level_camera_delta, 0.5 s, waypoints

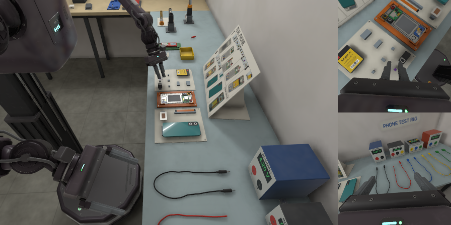R -100 458 197, 88 46 -10, -15 7 -99, 110. L -40 640 877, 28 88 -37, -80 0 -61, 19. Base. Camera 681, 0 73 69, 100 0 0

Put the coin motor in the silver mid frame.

R500500500 L494507506501504501500 B500500500
